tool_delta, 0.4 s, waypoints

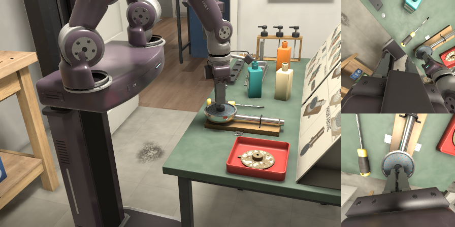R 125 486 1035, 1 100 0, 7 0 -100, 10. L 114 330 1210, 0 100 0, 32 0 -95, 45. Base. Camera 577, -3 45 89, 100 7 0

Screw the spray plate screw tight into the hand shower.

R500500509500500500490 B500500500
